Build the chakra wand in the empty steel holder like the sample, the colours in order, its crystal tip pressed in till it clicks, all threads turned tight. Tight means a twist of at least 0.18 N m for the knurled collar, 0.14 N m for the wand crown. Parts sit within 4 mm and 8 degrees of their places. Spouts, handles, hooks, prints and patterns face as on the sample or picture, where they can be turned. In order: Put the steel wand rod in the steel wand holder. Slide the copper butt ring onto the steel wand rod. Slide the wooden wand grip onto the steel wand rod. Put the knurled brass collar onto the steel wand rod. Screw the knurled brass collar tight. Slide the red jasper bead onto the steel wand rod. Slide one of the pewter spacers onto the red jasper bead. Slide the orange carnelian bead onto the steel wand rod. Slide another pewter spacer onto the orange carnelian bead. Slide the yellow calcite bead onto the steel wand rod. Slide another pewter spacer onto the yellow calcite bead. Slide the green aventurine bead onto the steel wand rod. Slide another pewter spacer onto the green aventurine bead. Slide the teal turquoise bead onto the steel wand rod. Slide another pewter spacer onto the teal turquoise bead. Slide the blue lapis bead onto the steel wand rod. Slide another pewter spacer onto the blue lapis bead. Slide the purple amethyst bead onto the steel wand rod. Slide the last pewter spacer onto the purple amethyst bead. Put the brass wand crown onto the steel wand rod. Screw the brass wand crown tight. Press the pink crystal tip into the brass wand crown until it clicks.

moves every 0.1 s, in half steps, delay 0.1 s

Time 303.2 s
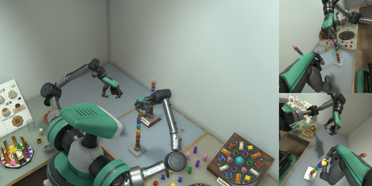C540 R510800557485598488439500579009t518529606i518563608m507544567r490541559l479541554e551803481 L469800589500595469400501503024t516481606i517426607m506457574r490460566l479461559e378805604

R494506503
R499502501
hold
hold
hold
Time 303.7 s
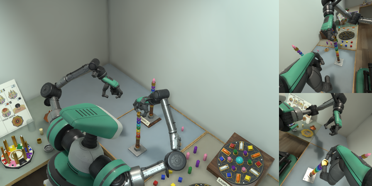C540 R509801558485598488439500579009t518529606i518563608m507544567r490541559l479541554e551803481 L469800589499595469400501503024t516481606i517426607m506457574r490460566l479461559e378805604

hold
R500500500
R500500503
R501500504
R501498504
R501500501
R500502500
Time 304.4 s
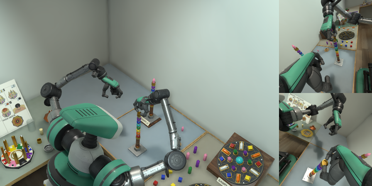C540 R509801559485598488439500579009t518529606i518563608m507544567r490541559l479541554e551804482 L469800589499595469400501503024t516481606i517426607m506457574r490460566l479461559e378805604

R500504500
R500498500
hold
hold
hold
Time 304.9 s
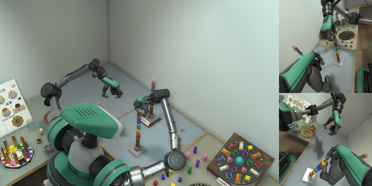C540 R509801559485598488439500579009t518529606i518563608m507544567r490541559l479541554e551804482 L469800589499595469400501503024t516481606i517426607m506457574r490460566l479461559e378805604

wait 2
Rt500501500i500498499
Rt500501500i500499500
Rt500499500i500501500
Rt500498500i500502500
Rt500497500i500503500
Rt499494500i499506500m500500502r500500502l500500502
Ri499506500m500500505r500498503
